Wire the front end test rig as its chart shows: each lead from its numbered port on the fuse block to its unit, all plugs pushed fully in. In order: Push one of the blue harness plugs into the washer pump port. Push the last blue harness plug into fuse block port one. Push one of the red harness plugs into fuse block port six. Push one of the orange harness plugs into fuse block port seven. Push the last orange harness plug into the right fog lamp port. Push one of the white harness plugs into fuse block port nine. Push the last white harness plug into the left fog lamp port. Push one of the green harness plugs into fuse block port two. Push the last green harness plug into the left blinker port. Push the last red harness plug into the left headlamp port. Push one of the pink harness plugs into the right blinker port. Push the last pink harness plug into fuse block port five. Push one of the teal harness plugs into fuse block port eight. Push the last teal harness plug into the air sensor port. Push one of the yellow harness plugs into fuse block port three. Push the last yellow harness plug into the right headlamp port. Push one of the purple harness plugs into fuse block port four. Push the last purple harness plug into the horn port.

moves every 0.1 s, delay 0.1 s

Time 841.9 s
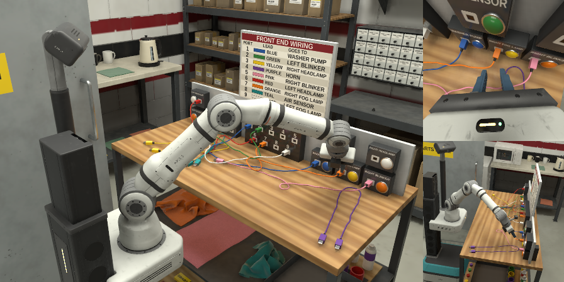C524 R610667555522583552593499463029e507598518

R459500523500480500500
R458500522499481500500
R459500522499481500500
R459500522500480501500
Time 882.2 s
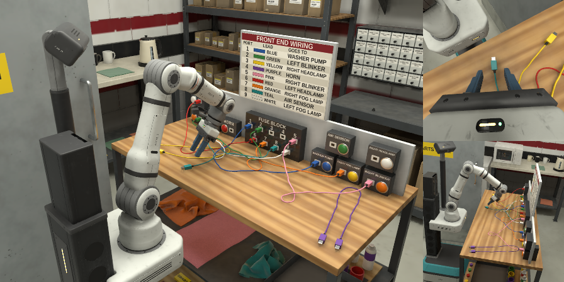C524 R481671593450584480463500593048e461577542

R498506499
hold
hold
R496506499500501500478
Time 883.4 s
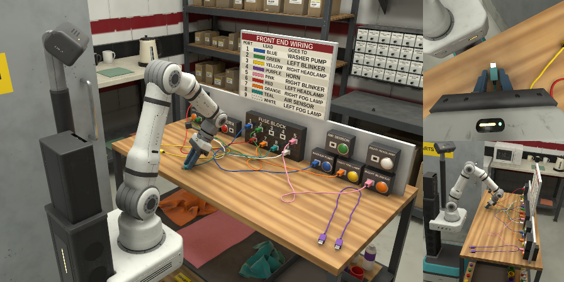C524 R474684591450584480463500593026e461578544

R500500500500500500474
hold
hold
hold
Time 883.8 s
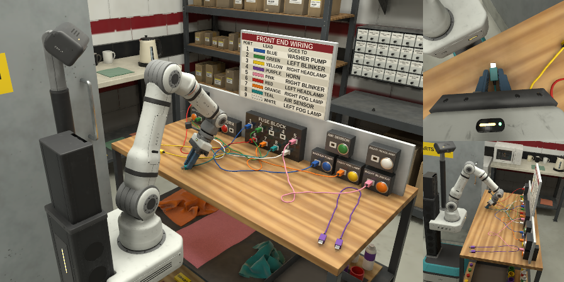C524 R474684591450584480463500593018e461578544

hold
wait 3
R501489498500503500500
R503476496500507500500
R506467492500512500500
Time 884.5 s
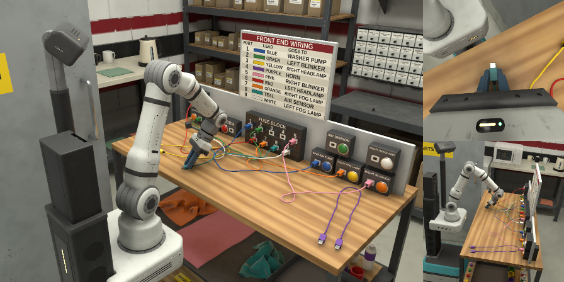C524 R475682591449584481465500593017e460577543

R509466490500515500500
R514474487500518500500
R517485485500519500500
R519492483500519501500
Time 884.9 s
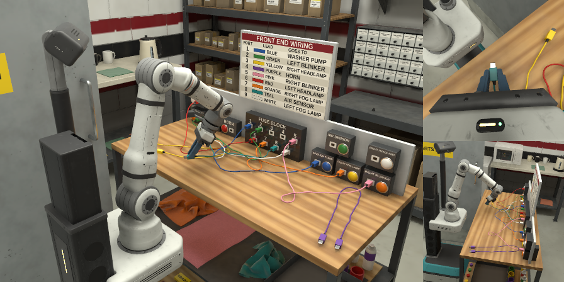C524 R478669587447584492485500599017e456574532

R520493483500519501500
R520493483500519500500
R520493483500519499500
R520493483499519500500
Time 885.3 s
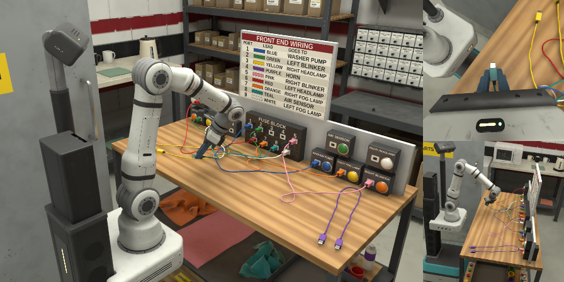C524 R487666580446584508514499599017e454572526

R520493483499519500500
R520494483500519500500
R520493483500519500500
R521493483500519500500
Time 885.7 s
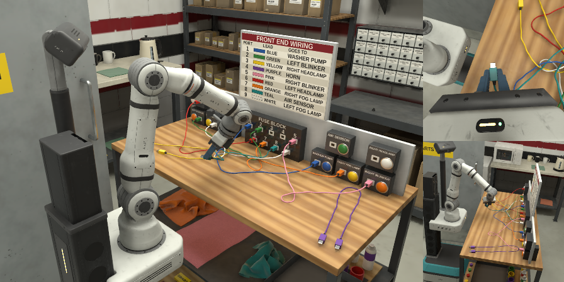C524 R495663573450584523541500591017e452572521

R522493484500519500500
R522494485500518500500
R523493486499517499500
R525494488499517499500
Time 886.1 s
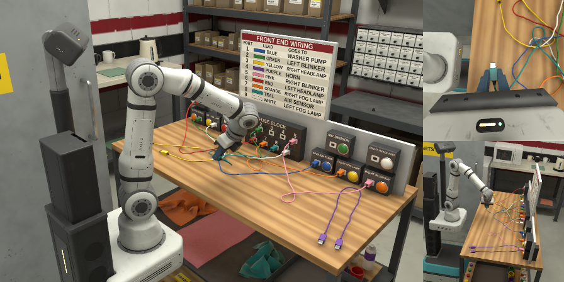C524 R504661566458583536565499576017e451571518

R526494490500517500500
R526495491500516500500
R526495492500515500500
R526495492500515500500
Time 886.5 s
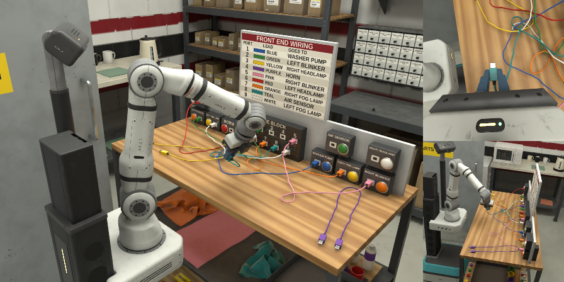C524 R515658562469584545581500558017e452571516

R527495492500516500500
R526495493500516500500
R526495492500516500500
R527494492500515499500
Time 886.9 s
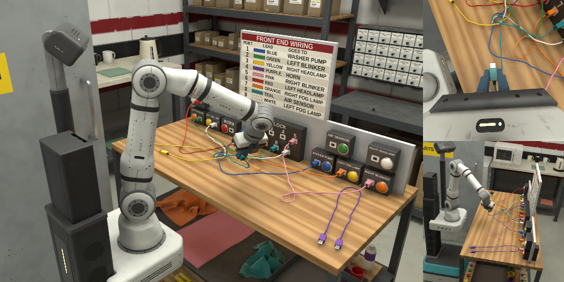C524 R526656559479584551592500538017e454572516

R527494492500515499500
R526495492500516500500
R526495491500516500500
R527495492500515500500
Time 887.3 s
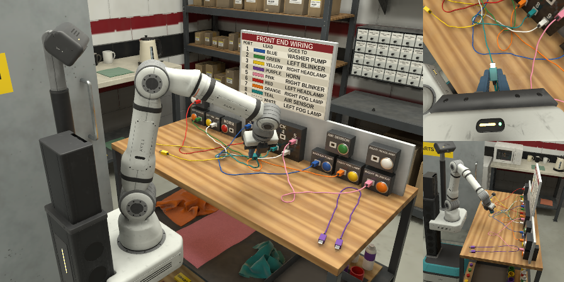C524 R538654556491584554599500516017e457572515

R527495492500515500500
R528495494500515500500
R528495496500515500500
R528496498500514500500
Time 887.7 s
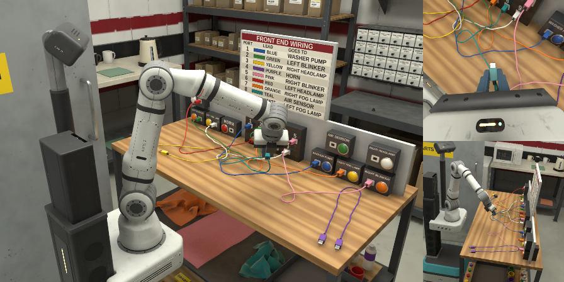C524 R550652553503584555600500494017e460573515

R529496499500514499500
R530496500500514499500
R529496501500514500500
R530496502500514500500
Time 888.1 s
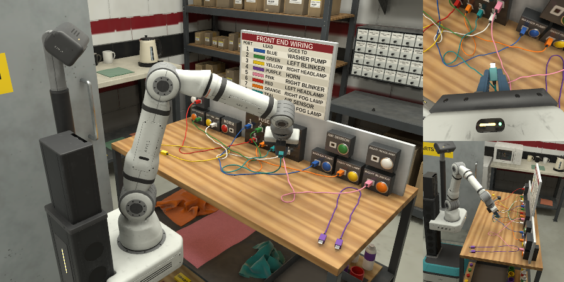C524 R562650552515583553596500473017e465574515

R530496503500514500500
R530497503500513500500
R531498504500513499500
R533499506500514499500
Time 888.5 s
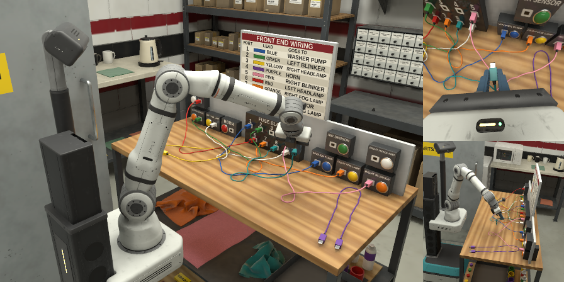C524 R575648554525584549589500455017e471576517

R533499510500514499500
R534502514500513500500
R534505517501511500500
R533507519501509499500
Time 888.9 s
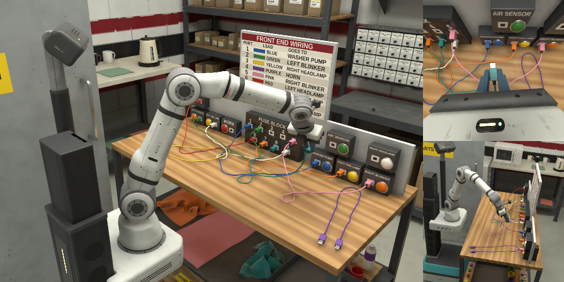C524 R589648558534584543578500438017e480579520

R531507520500507499500
R528508522500504499500
R526509521500503499500
R520507518
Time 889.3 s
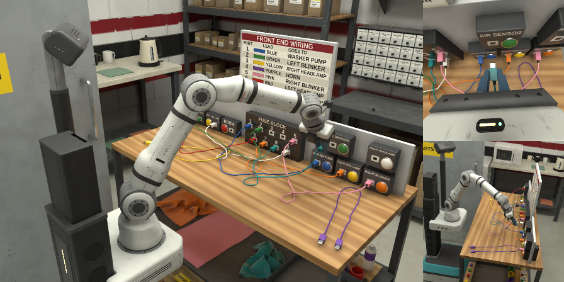C524 R602651566539583539572500430017e491585525

R514504513
R507502507
hold
hold
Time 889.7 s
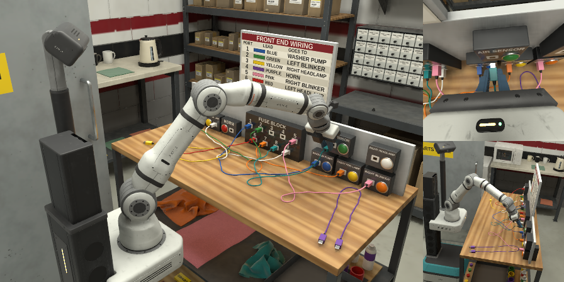C524 R609654572540583539571499429017e497590528

hold
R500500500
R502499502
R503498503
R504498504
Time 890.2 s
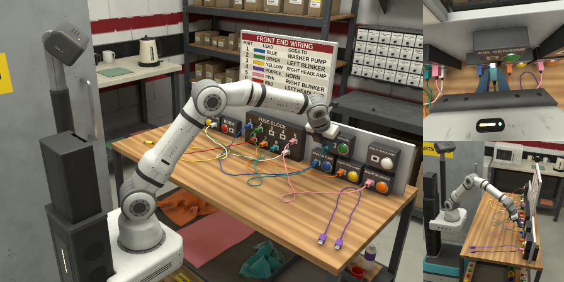C524 R609654573540583539571499429017e497590528

R504498503
R504499503
R504500504
R504499504
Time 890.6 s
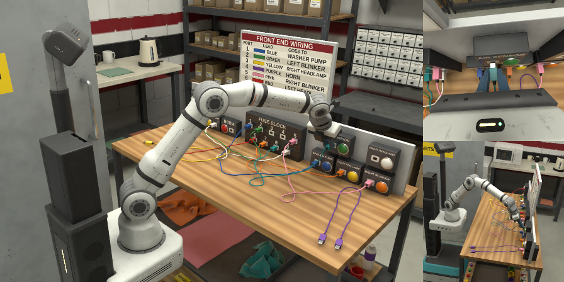C524 R611653574540583539570499429017e498591529

R504500504
R505500505501500500500
R506500506
R506500506
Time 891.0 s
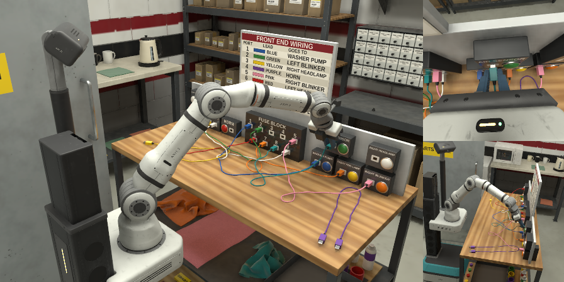C524 R612653576539583539571500429017e500593530

R506500507
R507500508
R507500508
R508500509
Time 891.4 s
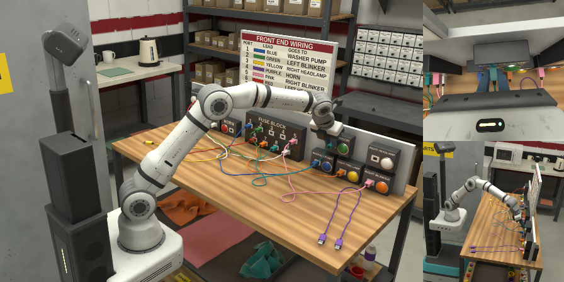C524 R613653577539584538570500429017e502594531

R501501501500500500500
R501501501501500498500
hold
hold
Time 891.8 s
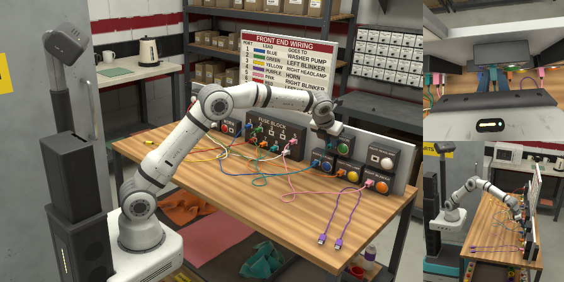C524 R613653577539584538570500429017e501594530

hold
hold
R501500501501500499500
R500500501
hold
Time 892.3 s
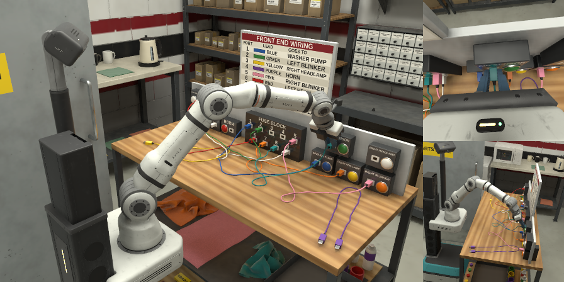C524 R613653577540583539570500429017e501594530

hold
R500500501500500500512
hold
hold
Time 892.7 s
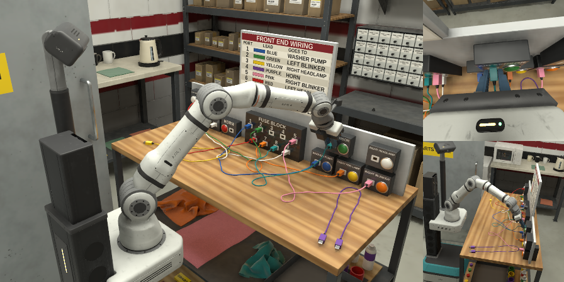C524 R613653577540583539570500429024e501594530

hold
R496495497500499500500
R490487493
R477481492500496500500
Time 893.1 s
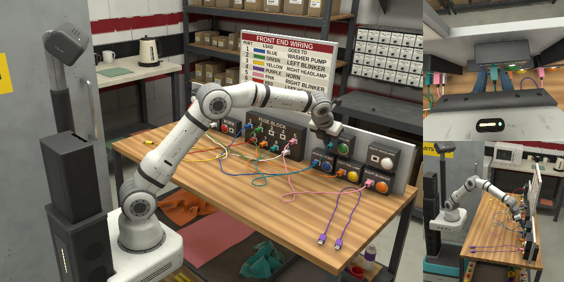C524 R612652576540583539571500429029e500593530

R462480497500492500500
R452485506500487500500
R448494517500484500500
R448503524500482501500
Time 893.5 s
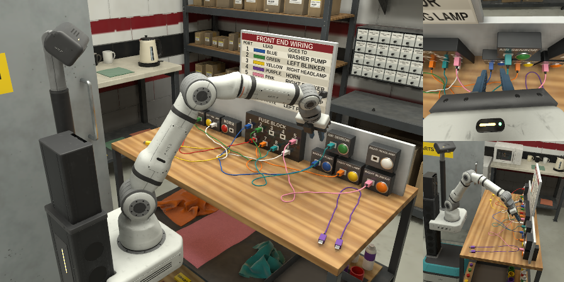C524 R596645576534583545580499440029e489585527

R447507527500481501500
R447508527500481501500
R447507527500481500500
R448507527500480500500
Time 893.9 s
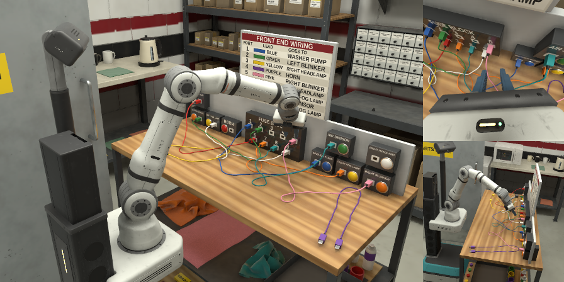C524 R573648587521583552593500463029e477579527

R447507526500480501500
R447508526499481501500
R447508526499481501500
R447507526500481501500
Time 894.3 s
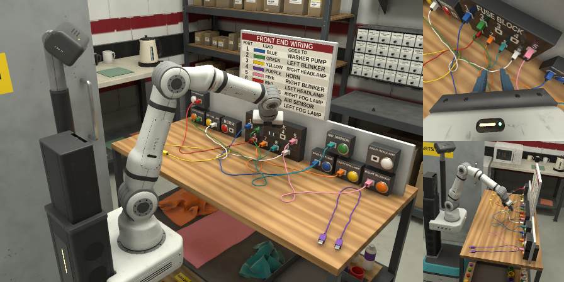C524 R551651598506583555600499490029e468576527

R447507525500481500500
R447507525500481500500
R447507525500481501500
R448507525500481501500
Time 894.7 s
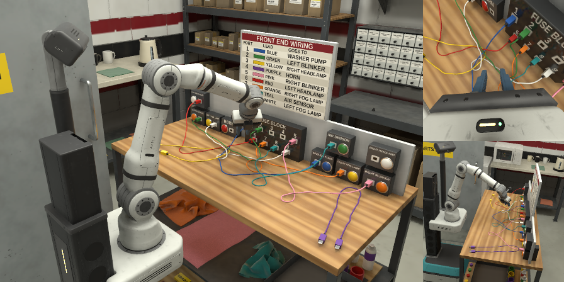C524 R528654608491583554598499518029e462574528

R448507525500481500500
R447507524500481500500
R447507524500481501500
R447507524500481501500
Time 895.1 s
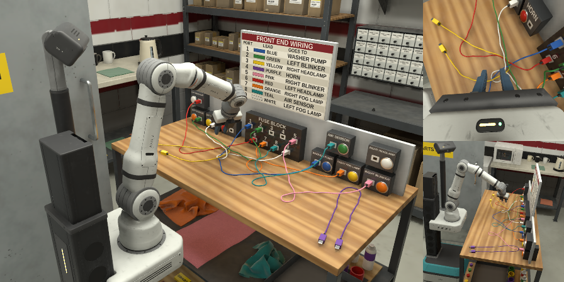C524 R506657618476584549590499544029e458574530

R448507524500481500500
R448507524500481500500
R448507524500481501500
R448507524500481501500
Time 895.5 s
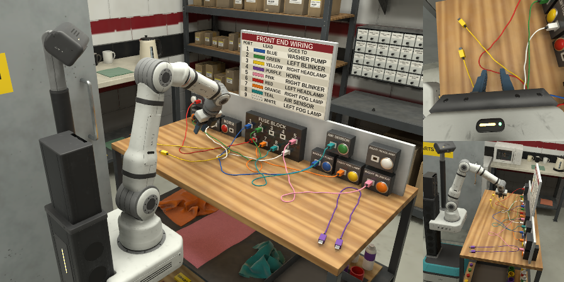C524 R483660628463584540574500568029e455574535

R448507523500481500500
R448507523500481500519
R449507523501481500500
R449508523501481501500
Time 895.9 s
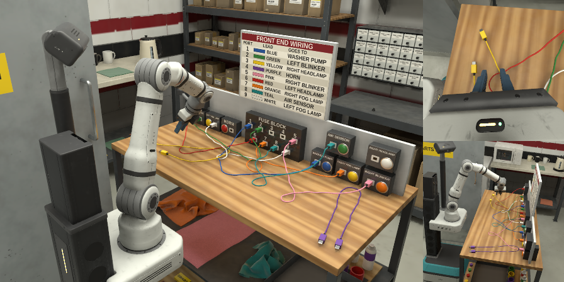C524 R461664637454584528552500585029e453576543

R449509523500482501500
R453512521500484500500
R459516518500487500500
R469517513500491500500
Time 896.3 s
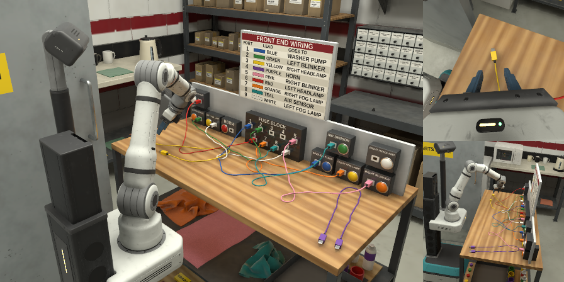C524 R440668646448584516529500596048e450580554

R481517508
R491511503501499501500
R496505500
hold
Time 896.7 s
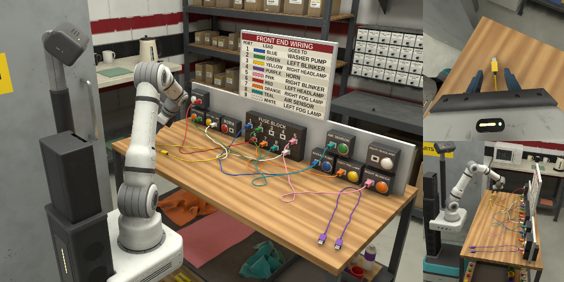C524 R433674649447584513523500597048e448583561

hold
hold
hold
R497506502500500500478
R494513503
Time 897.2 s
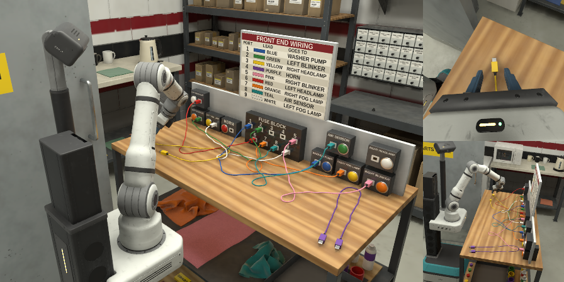C524 R433674649447584513523500597048e448583561

R491517504
R490517503500501500500
R491514502
R493510501
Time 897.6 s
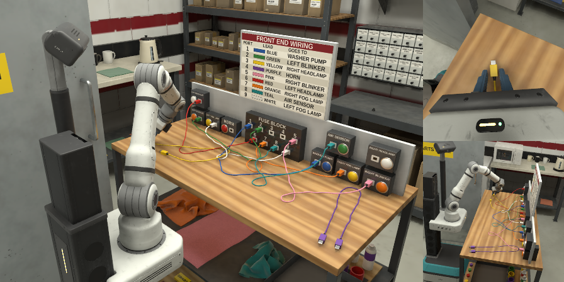C524 R429681650447584513524500597026e447585564

R497505501
hold
R500500500
R500500500500500500474
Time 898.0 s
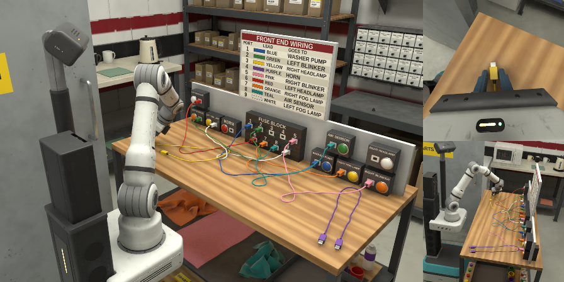C524 R428683651447584513524500597026e447585565

R500500500
hold
hold
hold
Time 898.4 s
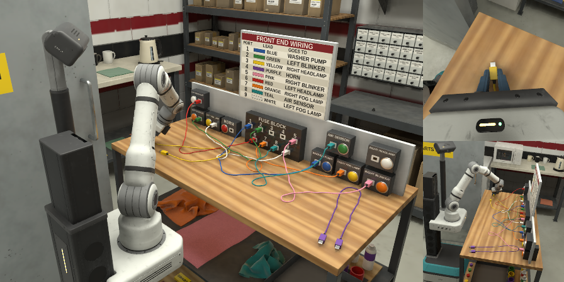C524 R428683651447584513524500597017e447585566

hold
R502489499500503500500
R505477499500506500500
R510466497500510500500
R515462497500513500500
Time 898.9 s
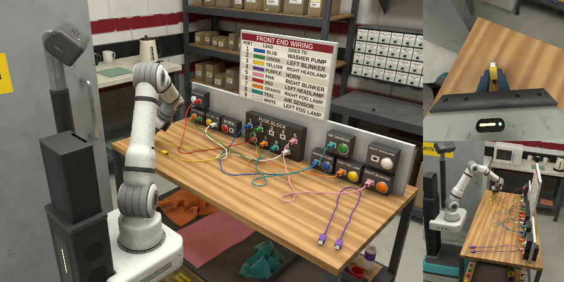C524 R429677650448584516530500595017e447583562

R521469494500516500500
R526480493500517500500
R530488492500518500500
R531490492499519500500
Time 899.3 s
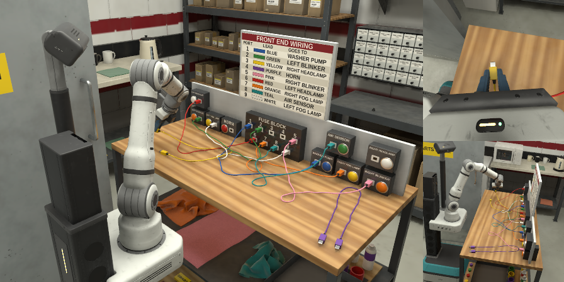C524 R439666648453584528551500586017e447578551

R531490491500519500500
R532491491500518499500
R532491490500518499500
R532490491500519500500
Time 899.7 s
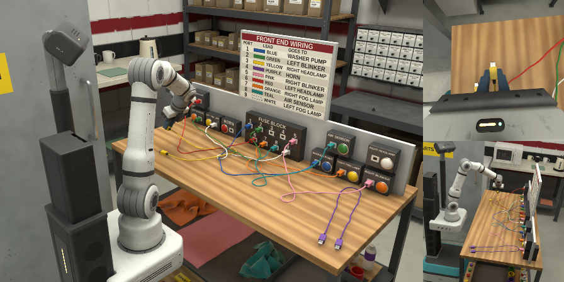C524 R452662644463584540573500569017e448575542

R532490491500519500500
R532491490499518500500
R532491490499518500500
R532491490500519500500
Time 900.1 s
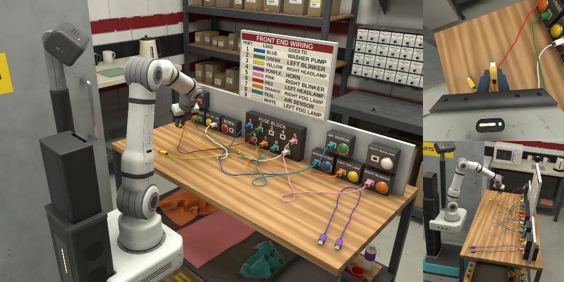C524 R466658640474584548589501546017e448573535

R533492489500519499500
R534493487500519499500
R535494485500519500500
R536496484500518500500
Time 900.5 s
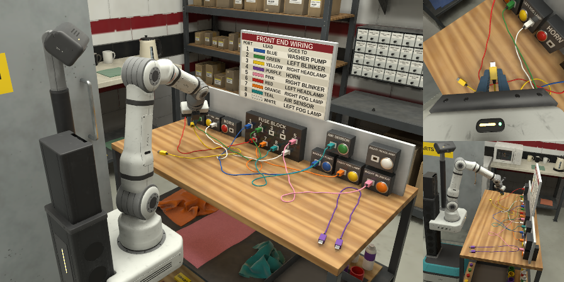C524 R480655636489584554598500520017e447572529

R537497483499518500500
R537498483499519500500
R537498482500519499500
R537498481500519499500
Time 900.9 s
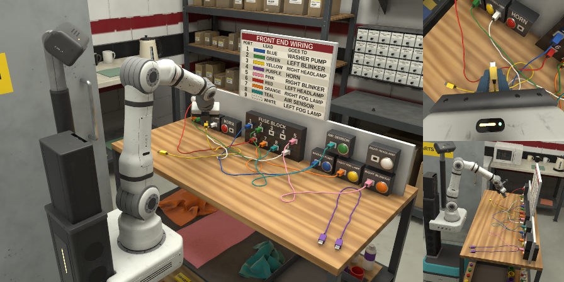C524 R496653629503584555600501493017e446571525

R537498481500519500500
R537498482499519500500
R539498483499518499500
R540500483500518499500
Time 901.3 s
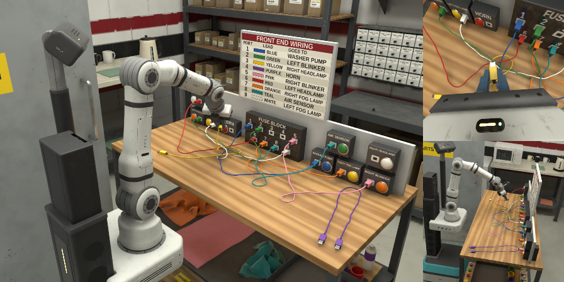C524 R512653621518584551594500466017e447571523

R543504485500518500500
R547506488500518500500
R549509493500516499500
R548512497500514499500
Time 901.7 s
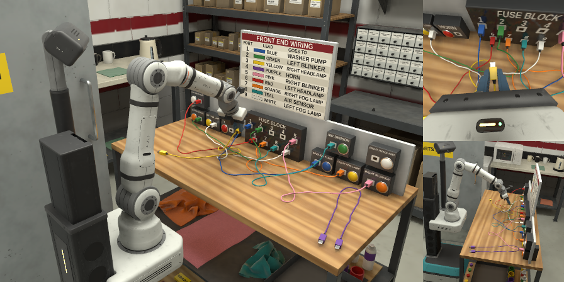C524 R531654616531584545582501443017e451572527

R545513502500511499500
R542513508500509499500
R536511513501506499500
R530510516501504499500
